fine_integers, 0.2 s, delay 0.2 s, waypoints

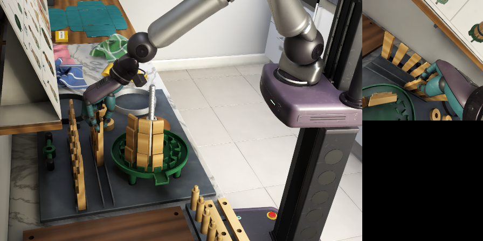R 662 162 145, 0 0 -100, 99 16 0, 3, tips 13 36 124, 21 54 126, 7 55 125, -9 40 62, -21 38 55. Base. Camera 630 1134 791, -16 -83 -54, -99 14 7
66162,16214,14519,-20411,-23867,-63,320,1347,3644,12424,2130,5407,12592,740,5519,12468,-938,4011,6231,-2058,3831,5510,0,0,0

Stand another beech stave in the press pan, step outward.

66172,16211,16226,-20525,-23850,-47,81,1806,6517,11140,1969,3795,11905,550,4285,11819,-951,4022,6296,-2023,3821,5469,-1,0,0
